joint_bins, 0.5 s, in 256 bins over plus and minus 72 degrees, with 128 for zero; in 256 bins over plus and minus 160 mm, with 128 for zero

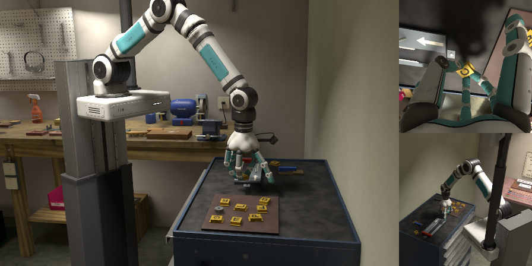R joints -7 49 92 1 41 111, 625 75 55, -3 1 -100, -26 -97 0, 22, tips 0 -19 145, 100 -32 140, 10 17 145, -10 17 145, -101 -33 138. Torso joints 888. Camera 1315 -916 475, -64 73 -22, 75 66 -3

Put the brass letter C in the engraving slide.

124 125 132 123 127 34 12 128 128 128 122 130 131 129 128 128 127 127 128 135 130 132 128
